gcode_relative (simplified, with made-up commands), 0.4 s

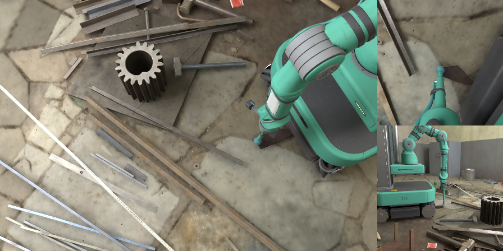R 401 -1 35, 3 0 -100, -89 -46 -3, 40. Camera 768 246 1481, -10 -28 -95, -90 44 -4

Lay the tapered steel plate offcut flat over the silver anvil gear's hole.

G91 G1 X-7.6 Y0.6 Z2.2
